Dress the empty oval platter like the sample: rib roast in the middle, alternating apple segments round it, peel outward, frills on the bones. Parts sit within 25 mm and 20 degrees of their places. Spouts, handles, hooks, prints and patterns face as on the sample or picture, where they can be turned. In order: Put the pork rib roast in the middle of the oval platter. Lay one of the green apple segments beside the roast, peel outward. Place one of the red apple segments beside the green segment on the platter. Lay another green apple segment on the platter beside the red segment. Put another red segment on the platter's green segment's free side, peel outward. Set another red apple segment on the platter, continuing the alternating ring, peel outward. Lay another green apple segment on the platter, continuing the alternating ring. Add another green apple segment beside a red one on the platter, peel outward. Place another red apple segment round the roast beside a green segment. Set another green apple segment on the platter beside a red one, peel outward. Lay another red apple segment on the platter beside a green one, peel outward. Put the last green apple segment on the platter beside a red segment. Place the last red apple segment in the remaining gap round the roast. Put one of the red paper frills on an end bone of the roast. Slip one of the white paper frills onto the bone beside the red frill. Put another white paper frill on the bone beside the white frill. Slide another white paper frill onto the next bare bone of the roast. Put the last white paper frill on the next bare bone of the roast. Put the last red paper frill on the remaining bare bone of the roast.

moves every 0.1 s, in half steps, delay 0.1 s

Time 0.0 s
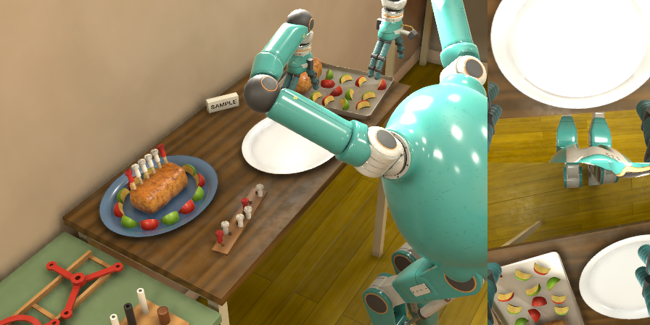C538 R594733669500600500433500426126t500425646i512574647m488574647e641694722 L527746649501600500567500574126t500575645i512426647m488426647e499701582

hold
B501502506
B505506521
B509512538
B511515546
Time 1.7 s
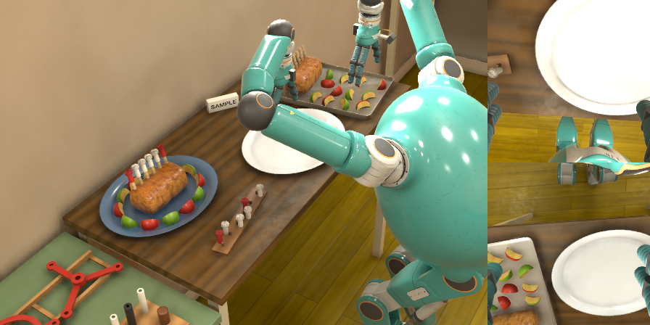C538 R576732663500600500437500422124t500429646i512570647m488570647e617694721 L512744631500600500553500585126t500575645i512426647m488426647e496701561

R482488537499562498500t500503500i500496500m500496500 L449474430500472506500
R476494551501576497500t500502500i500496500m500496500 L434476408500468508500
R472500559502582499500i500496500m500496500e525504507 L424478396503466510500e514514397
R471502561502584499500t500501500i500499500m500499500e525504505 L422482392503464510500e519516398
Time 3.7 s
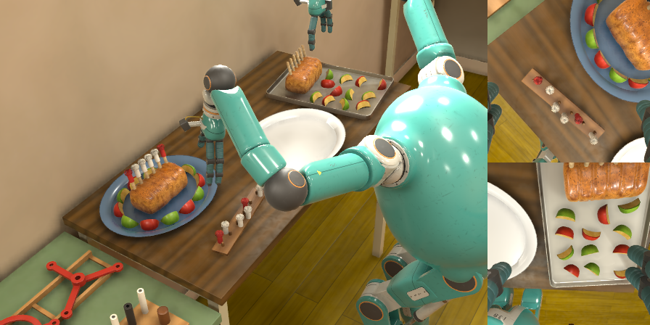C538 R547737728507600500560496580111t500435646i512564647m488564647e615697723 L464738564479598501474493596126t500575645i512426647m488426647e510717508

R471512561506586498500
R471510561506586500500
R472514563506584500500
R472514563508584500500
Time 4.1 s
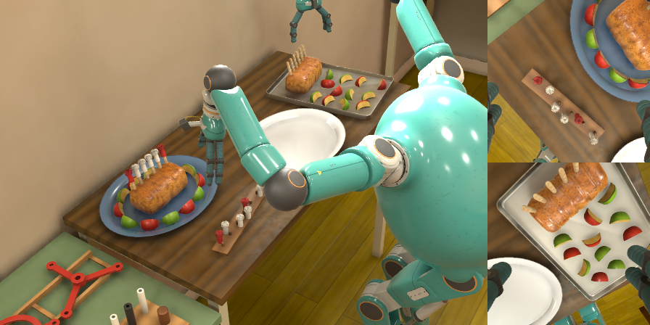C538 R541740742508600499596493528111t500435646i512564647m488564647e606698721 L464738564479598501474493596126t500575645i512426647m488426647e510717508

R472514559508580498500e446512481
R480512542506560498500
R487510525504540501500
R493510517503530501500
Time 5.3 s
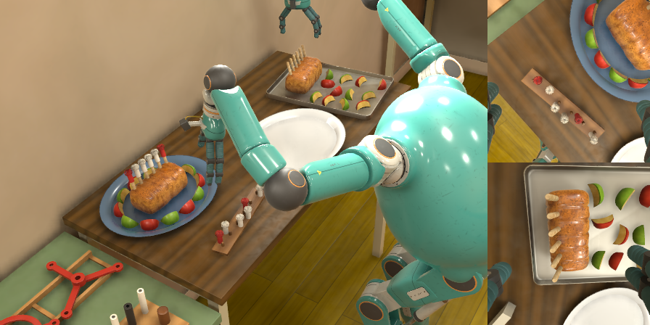C538 R535746755510600499590491457111t500435646i512564647m488564647e589697711 L464738564479598501474493596126t500575645i512426647m488426647e510717508

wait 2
R501500502
R500504506503498501500
R500508515505496503500
R501510523508492504500
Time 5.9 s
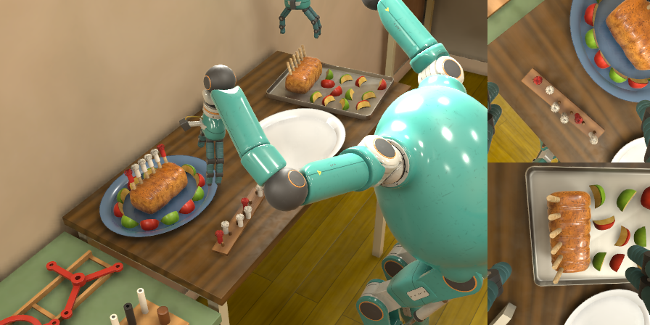C538 R535746756509600501591493458111t500435646i512564647m488564647e590697711 L464738564479598501474493596126t500575645i512426647m488426647e510717508

R499514532513488507500
R497518539517484507500e524498516
R495520545521480508500e527502519
R491520551524476511500e531500520
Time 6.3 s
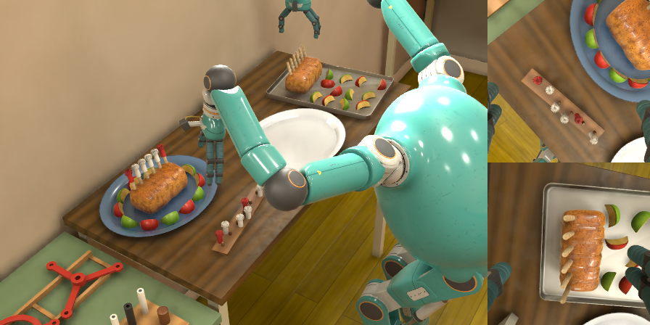C538 R535750765503599514595501469111t500435646i512564647m488564647e594697714 L464738563479598501474493596126t500575645i512426647m488426647e510717508

R486516555528470514500e536500522
R479508555532464515500e541502523
R474506552536456516500e546504526
R467496548541450517500e552506526
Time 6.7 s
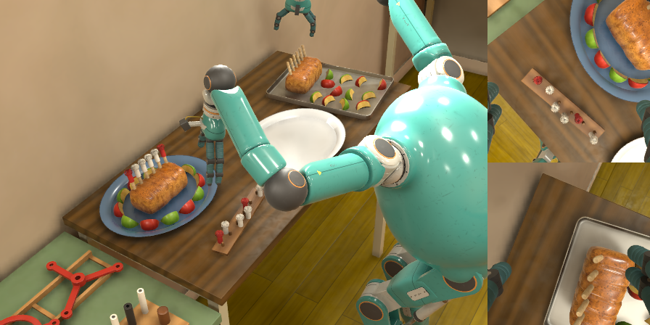C538 R530753777486593535599516498111t500435646i512564647m488564647e603698719 L464738564479598501474493596126t500575645i512426647m488426647e510717508

R463488543544444520500e557508528
R463482535548438519500e563514528
R468476525553432517500e572518528
R477476513559426513500e578524528
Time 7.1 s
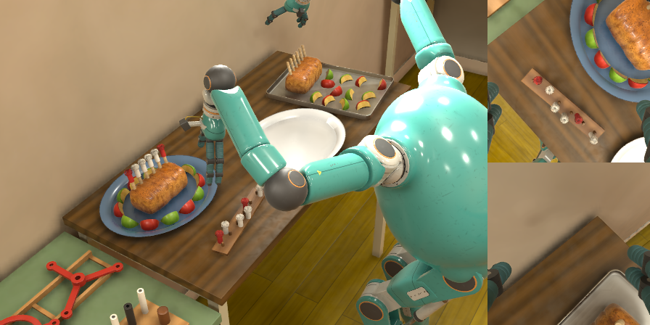C538 R521749785455573550585520548111t500435646i512564647m488564647e616700725 L464738564480598501474493596126t500575645i512426647m488426647e510717508

R490480503566422509500e584530528
R506492492573422505500
R523504480578424501500
R535514472579430498500
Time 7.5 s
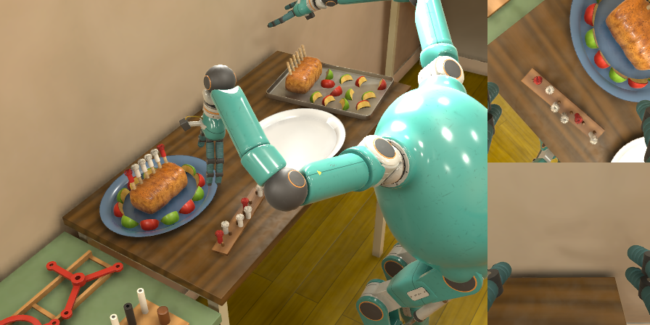C538 R521746783423545545543483589111t500435646i512564647m488564647e635708731 L464738564479598501474493596126t500575645i512426647m488426647e510717508

R545516469579438497500
R552514471579444497500
R554508479577454499500
R558506490577464499500
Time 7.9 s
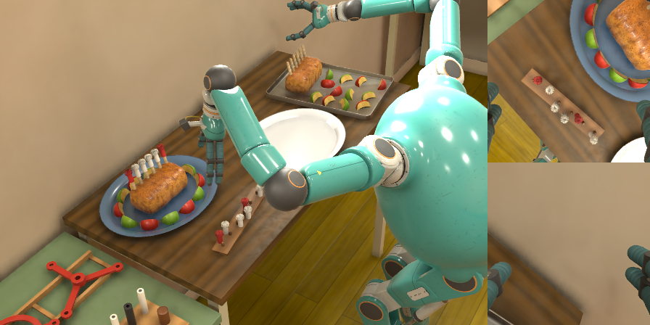C538 R531748777408525530506433574111t500435646i512564647m488564647e652718731 L464738564479598501474493596126t500575645i512426647m488426647e510717508

R561506506577474497500
R560502517572480496500
R558502526568488496500
R558504530563492493500
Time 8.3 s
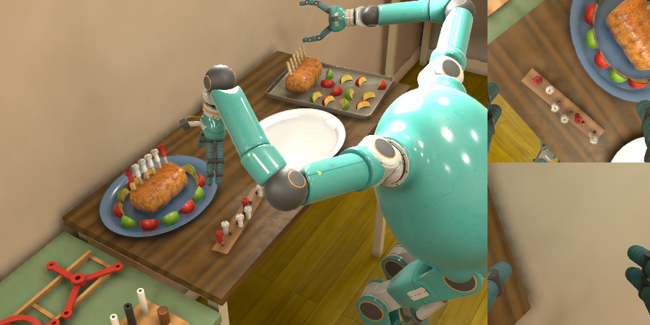C538 R544748779404513525495404528111t500435646i512564647m488564647e664725729 L464738564479598501474493596126t500575645i512426647m488426647e510717508

R556504531558496492500
R551504530550498493500
R546506528544500493500
R538506522536500493500
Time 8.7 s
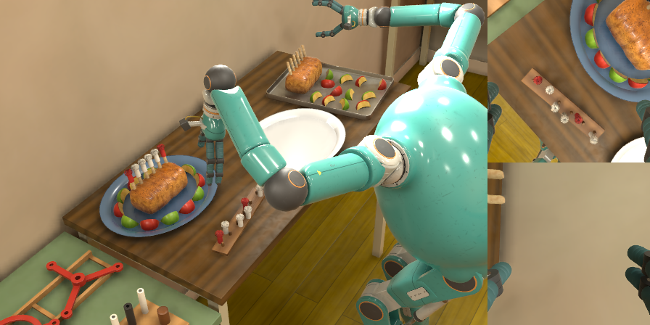C538 R556750786404508527488401489111t500435646i512564647m488564647e670729727 L464738564479598501474493596126t500575645i512426647m488426647e510717508

R531504518527500494500
R523504512519500494500
R513504507511500496500
R505502503
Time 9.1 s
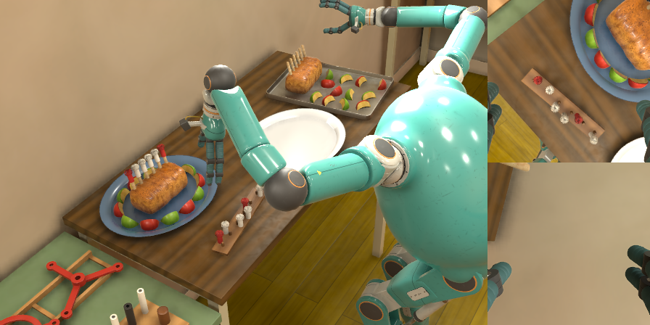C538 R561750788404508528484405473111t500435646i512564647m488564647e672730725 L464738564479598501474493596126t500575645i512426647m488426647e510717508

hold
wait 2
R497498499502498499500
R490490495510494499500
R477478486522486495500
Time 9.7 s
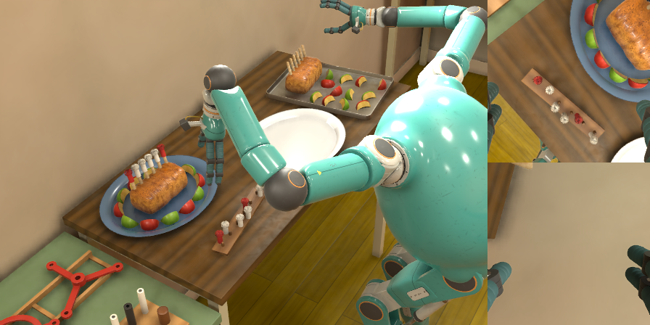C538 R561750788404508527484405472111t500435646i512564647m488564647e672730726 L464738564479598501474493596126t500575645i512426647m488426647e510717508

R463468476535478491500
R449462464546468488500
R441462453557460487500
R435468441566452482500
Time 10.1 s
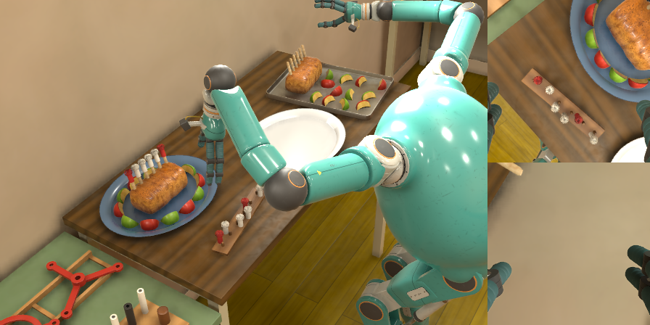C538 R552743782401509511486419443111t500435646i512564647m488564647e664725729 L464738564479598501474493596126t500575645i512426647m488426647e510717508

R434476430571446478500
R439490425573440473500
R445506425577434470500
R456518432575432466500
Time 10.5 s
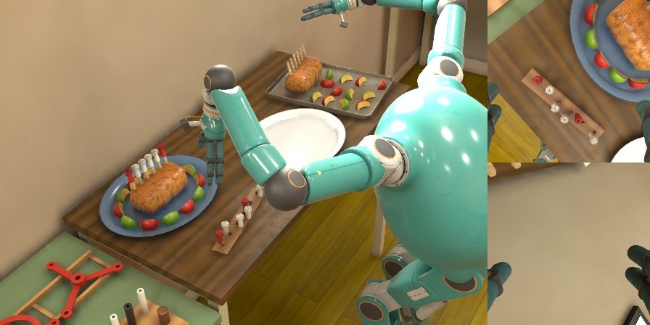C538 R539740766407530479508461408111t500435646i512564647m488564647e648717732 L464738564479598501474494596126t500575645i512426647m488426647e510717508

R467528441574432460500
R480534456569434458500
R490532469564436455500e398470490
R498528482558440451500e399480485
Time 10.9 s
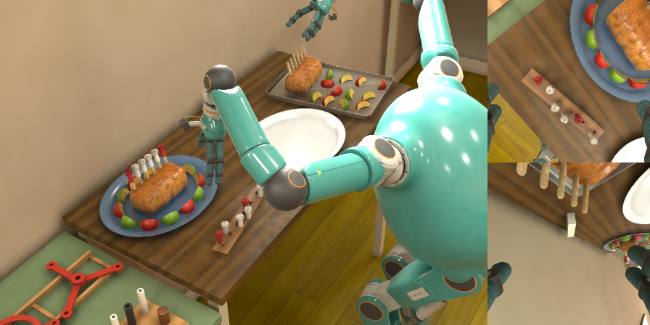C538 R533747755438570465551502414111t500435646i512564647m488564647e626710731 L464738564479598501474494596126t500575645i512426647m488426647e510717508

R506522492550448451500e406486481
R510512497542456453500e413488477
R513502500536462455500e419492475
R511492501531470459500e429494474
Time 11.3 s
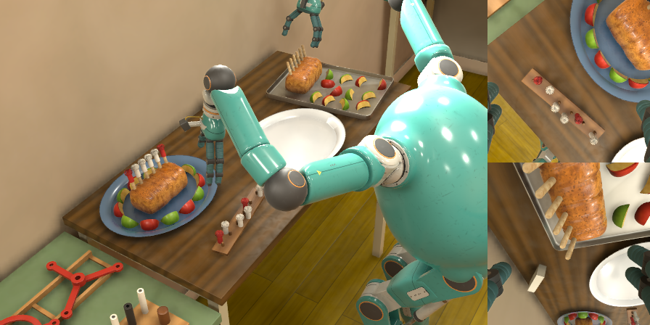C538 R535751753480596479581504441111t500435646i512564647m488564647e607707727 L464738564479598501474494596126t500575645i512426647m488426647e510717508

R510490499524478463500e440496475
R510490497518482469500e449498478
R507492496514488477500e464500484
R503492497508492485500e476502489
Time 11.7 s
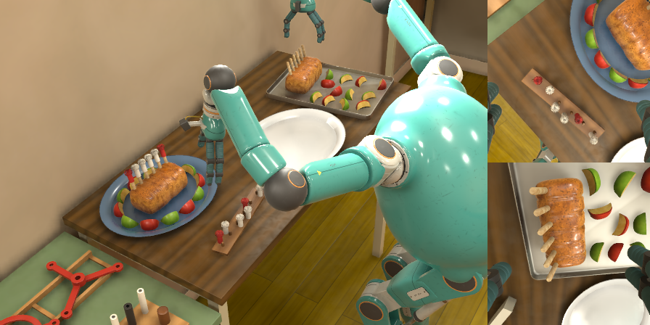C538 R538749753507600493589491455111t500435646i512564647m488564647e597707722 L464738564479598501474494596126t500575645i512426647m488426647e510717508

R502496499503496491500
hold
hold
hold
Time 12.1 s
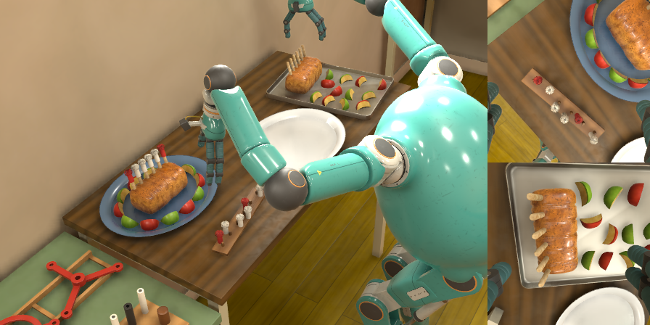C538 R538748753513599496589487457111t500435646i512564647m488564647e595707721 L464738564479598501474493596126t500575645i512426647m488426647e510717508

R491508505
R484520509500502500500
R486542509497502499500
R493562504497500497500
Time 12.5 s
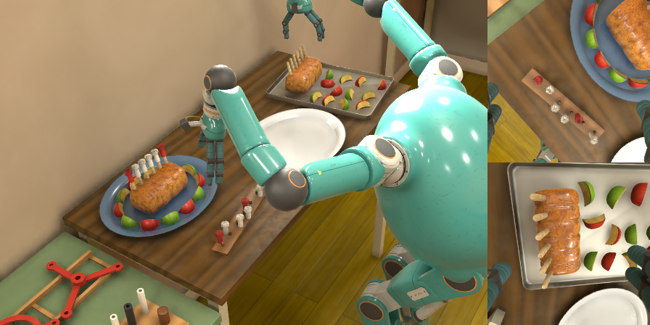C538 R536751754513599496589487456111t500435646i512564647m488564647e591710721 L464738563479598501474493596126t500575645i512426647m488426647e510717508

R499576503497500497500
R501584502497500497500
R500580500494500495500
R499568498
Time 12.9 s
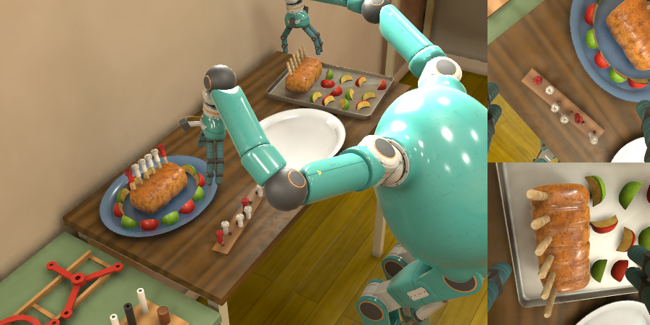C538 R536768755516598493588483457111t500435646i512564647m488564647e592717724 L464738564479598501474493596126t500575645i512426647m488426647e510717508

R498548501497500499500
R500530500
R500514500
R500504500
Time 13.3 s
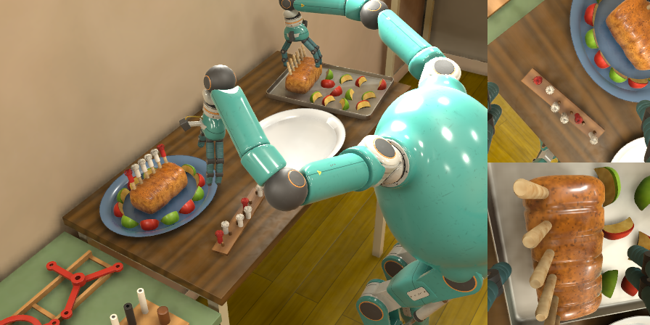C538 R536777755517598492588481457111t500435646i512564647m488564647e592721726 L464738564479598501474493596126t500575645i512426647m488426647e510717508

hold
hold
R500502500t500505500i500497500m500497500
R502508499t500506500i500496500m500496500
R504516499i500496500m500496500
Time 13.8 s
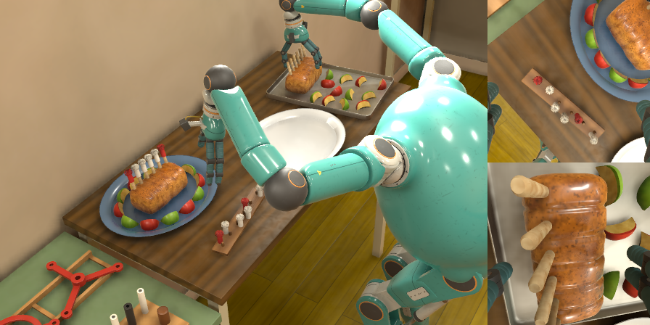C538 R536778755517598492588481457105t500439646i512561647m488561647e592721726 L464738564479598501474493596126t500575645i512426647m488426647e510717508

R504522499499500498500i500496500m500496500
R506528498i500496500m500496500
R506530498t500501500i500496500m500496500
R506530500t500502500
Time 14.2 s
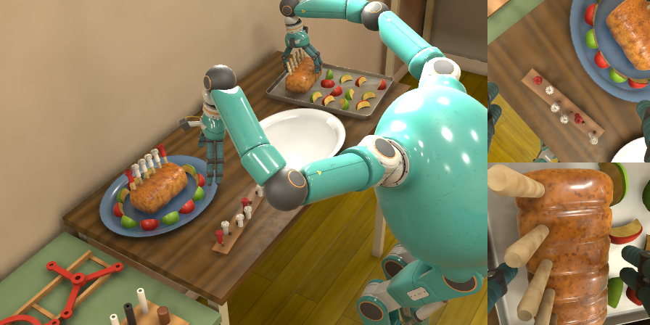C538 R537783754518598491588480457098t500441646i512557647m488557647e594723727 L464738564479598501474493596126t500575645i512426647m488426647e510717508

R504526499t500499500i500499500m500499500
R504518499t500506500i500495500m500495500
R502510499t500502500i500499500m500499500
Rt500506500i500495500m500495500
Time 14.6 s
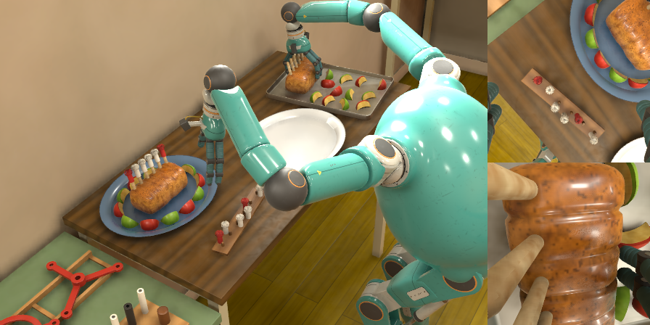C538 R538787754518598491588480457092t500445646i512553647m488553647e595724728 L464738564479598501474493596126t500575645i512426647m488426647e510717508

Rt500499500i500502500m500502500
Rt500502500i500497500m500497500
Rt500498500i500489500m500489500
hold
Ri500489500m500489500
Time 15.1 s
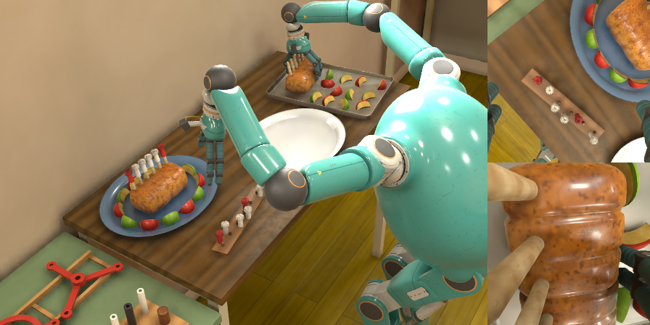C538 R538788754518598491588480457086t500445646i512548647m488548647e595724728 L464738564479598501474493596126t500575645i512426647m488426647e510717508

Rt500508500i500498500m500498500
Rt500524499i500490499m500490499
Rt500536496i500482498m500481498
Rt500536495i500477497m500477497
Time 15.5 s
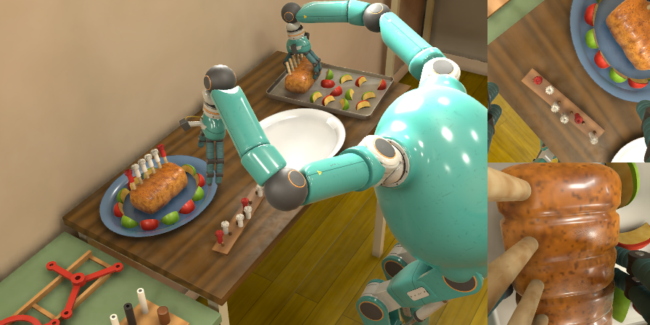C538 R538788754518598491588480457081t500447646i512545647m488545647e595724728 L464738564479598501474493596126t500575645i512426647m488426647e510717508

Rt500537493i500472495m500472495
Ri500472495m500471495
Rt500535494
hold
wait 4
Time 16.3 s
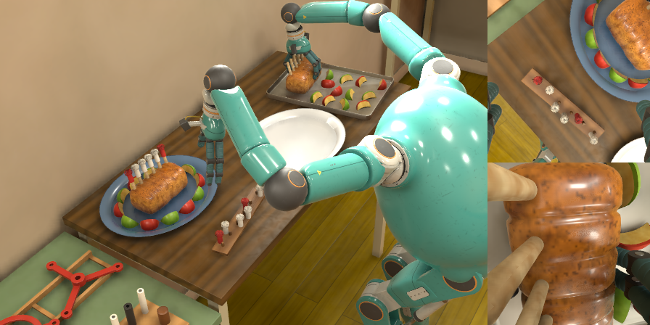C538 R538788754518598491588480457076t500451645i512544646m488544646e594724728 L464738564479598501474493596126t500575645i512426647m488426647e510717508

hold
R500494500
R500490500
R500482500
R499472498
R499464498
R500456500
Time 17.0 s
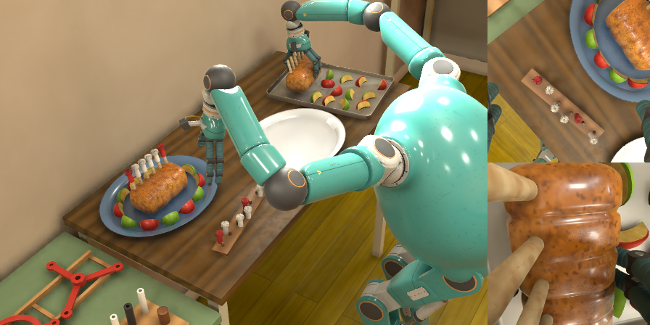C538 R538784754518598491588480457076t500451645i512544646m488544646e595723728 L464738564479598501474494596126t500575645i512426647m488426647e510717508

R500456500
R499464496
R498474488500502500500
R498478480e503482497
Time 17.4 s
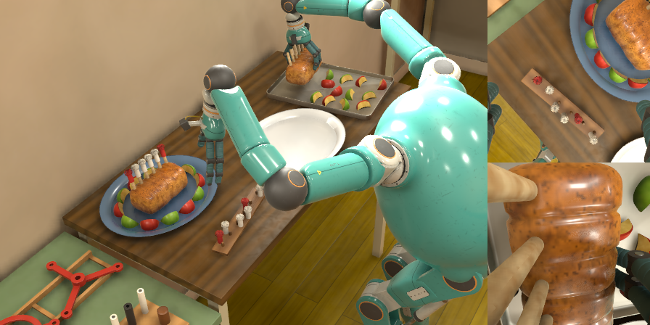C538 R538777753518598491588480456076t500451645i512544646m488544646e595720727 L464738564479598501474494596126t500575645i512426647m488426647e510717508

R496486466500502500500e508482498
R493490450500504500500e508484500
R489494432500504500500e510484499
R487494418500504500500e510482497
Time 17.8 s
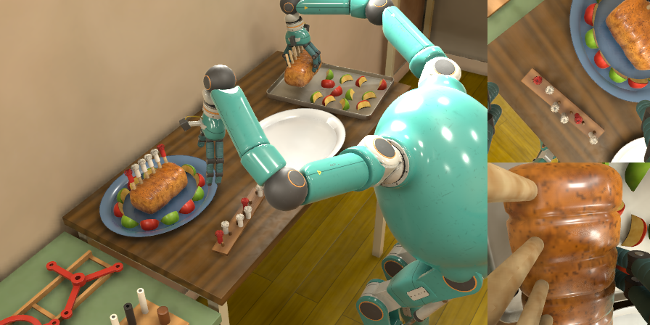C538 R536776743518598491587480454076t500451645i512544646m488544646e597717727 L464738564480598501474494596126t500575645i512426647m488426647e510717508

R485494406500506500500e506480494
R486494402500508500500e498482492
R485494398500508500500e493484490
R484494400500506500500e485484486
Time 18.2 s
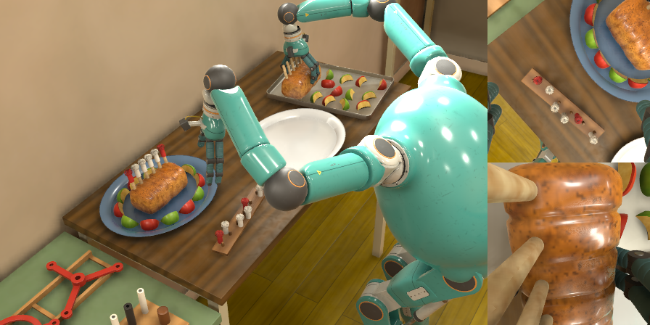C538 R533776722517598490584480450076t500451645i512544646m488544646e597713725 L464738564479598501474494596126t500575645i512426647m488426647e510717508

R485494398500506500500e480484483
R485494398498506501500e477484480
R486494400498506501500e472486477
R484494400500508500500e468484472
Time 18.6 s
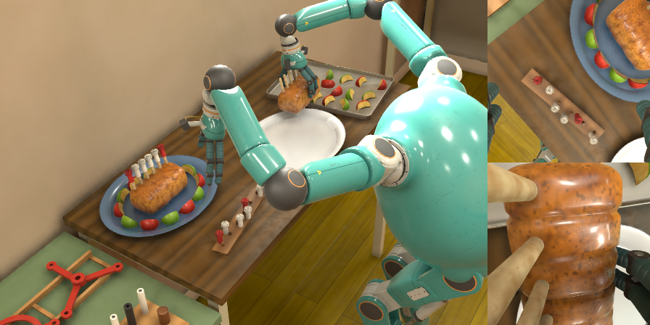C538 R529776700517598489582480446076t500451645i512544646m488544646e592710721 L464738564480598501474494596126t500575645i512426647m488426647e510717508

R484492400500508500500
R486494402500506500500
R487494404498506501500
R487496410498506501500
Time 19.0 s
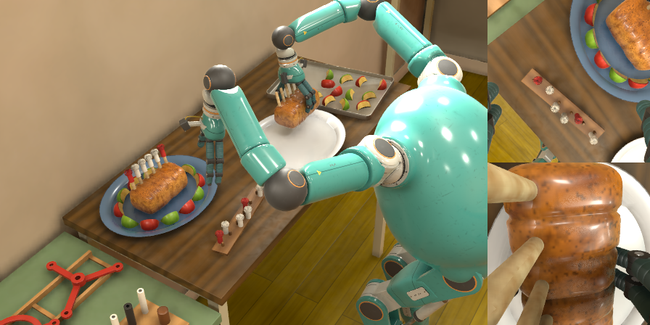C538 R526776679516598488579480442076t500451645i512544646m488544646e584707714 L464738564479598501474494596126t500575645i512426647m488426647e510717508

R487500424500506500500
R489504438
R492510454500502500500
R497516470500502500500
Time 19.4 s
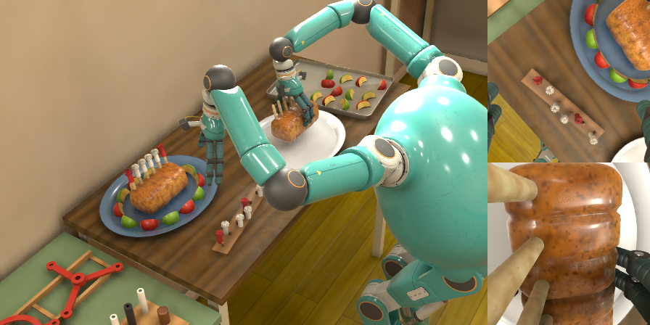C538 R523778665516598488577480439076t500451645i512544646m488544646e577707708 L464738564479598501474494596126t500575645i512426647m488426647e510717508

R499514484
R500508494e497500497
Re499498498
R500496500
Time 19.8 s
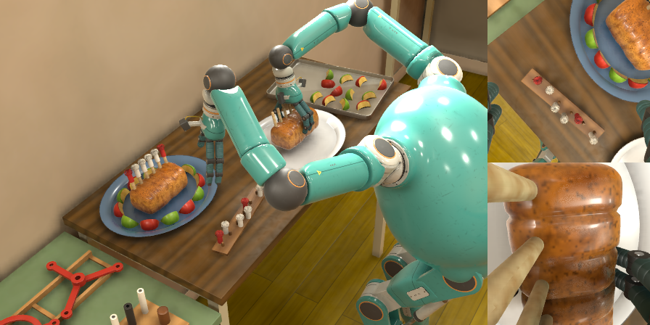C538 R523781662516598488577480439076t500451645i512544646m488544646e576708707 L464738564479598501474493596126t500575645i512426647m488426647e510717508

hold
hold
R500498500
R500502500
R499508498
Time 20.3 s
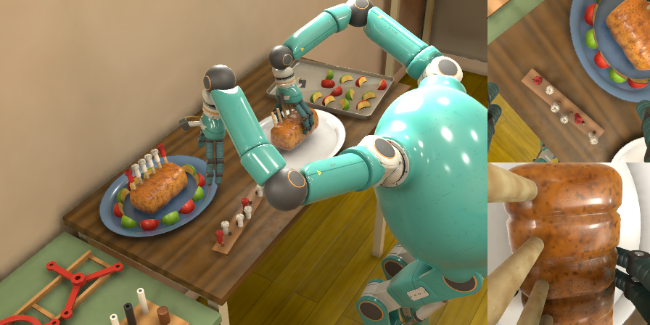C538 R523782662516598488577480439076t500451645i512544646m488544646e576709707 L464738564479598501474493596126t500575645i512426647m488426647e510717508

R497512497
R497514497
R497514497
R497510499
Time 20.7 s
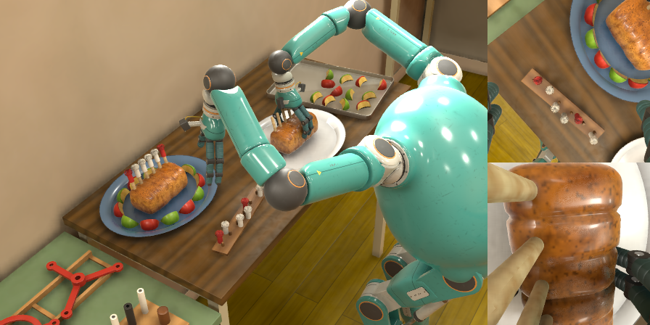C538 R523786662516598488577480439076t500451645i512544646m488544646e574711707 L464738564479598501474493596126t500575645i512426647m488426647e510717508

R499508498t500526497i500479498m500479498
Rt500509500i500493500m500493500
R502498499t500499500i500501500m500501500
Rt500498500i500502500m500502500
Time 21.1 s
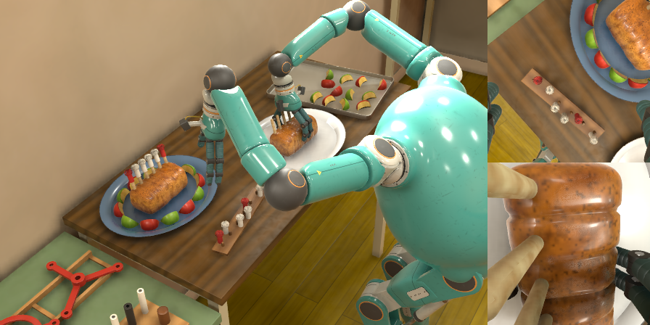C538 R522787662516598488577480439079t500448645i512545647m488545647e574711707 L464738564479598501474493596126t500575645i512426647m488426647e510717508

Rt500498500i500503500m500503500
Rt500498500i500504500m500503500
Rt500490500i500513500m500513500
Rt500485500i500515500m500515500
Rt500491500i500511500
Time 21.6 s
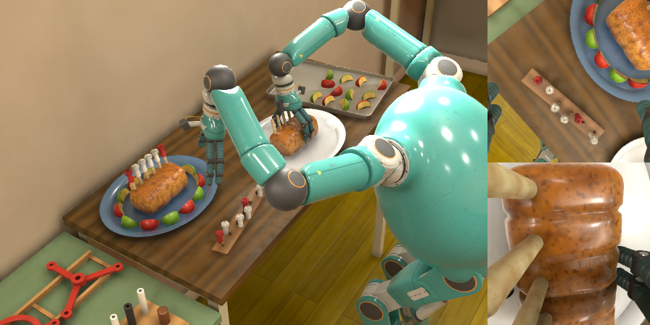C538 R523787662516598488577480439096t500441646i512554647m488554647e574711707 L464738564479598501474493596126t500575645i512426647m488426647e510717508

Rt500499500m500505500
hold
hold
hold
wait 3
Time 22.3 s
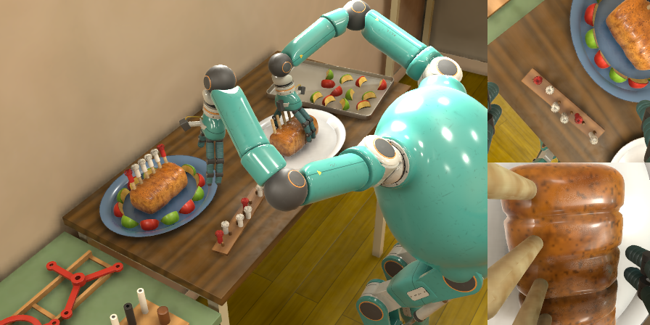C538 R523787662516598488577480439108t500437646i512562647m488562647e574711707 L464738564479598501474493596126t500575645i512426647m488426647e510717508

hold
R500502500
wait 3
R498494501
R495484504
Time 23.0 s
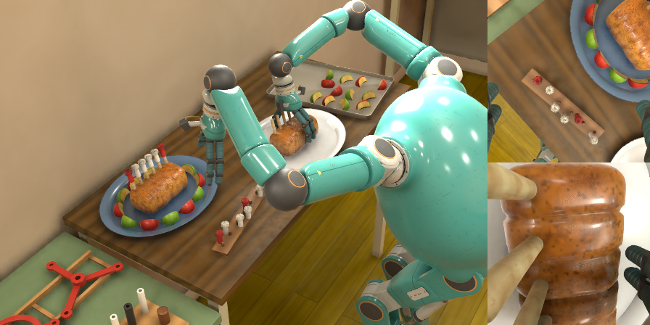C538 R522787662516598488577480439108t500437646i512562647m488562647e574711707 L464738564479598501474493596126t500575645i512426647m488426647e510717508

R493468504
R492452507e508476493
R493424504e513464490
R499402503e517458488
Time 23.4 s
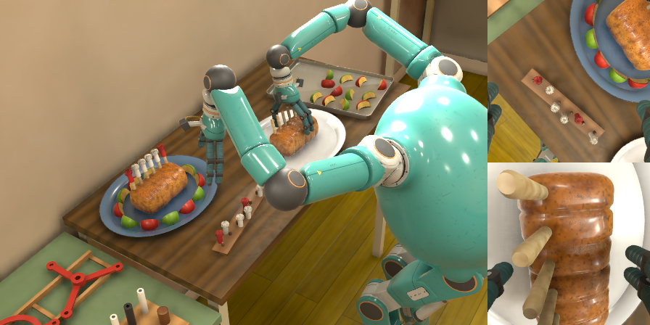C538 R521776663516598488577480439108t500437646i512562647m488562647e575706705 L464738564479598501474493596126t500575645i512426647m488426647e510717508

R503394510e522458491
R510404524t500504500i500497500m500497500
R521444554500496500500t500512500i500489500m500489500
R534490584499490503500i500489500m500489500
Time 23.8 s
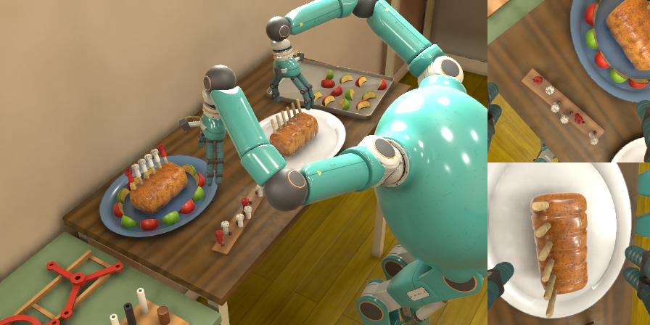C538 R523757669515598488577481440100t500441646i512558647m488558647e582699706 L464738563479598501474493596126t500575645i512426647m488426647e510717508

R543522606498472507500t500508500i500489500m500489500
R546534615497452511500t500505500i500489500m500489500
R546540615498432513500t500504500i500489500m500489500e575532565
R548542615498418515500t500505500i500489500m500489500e579534559
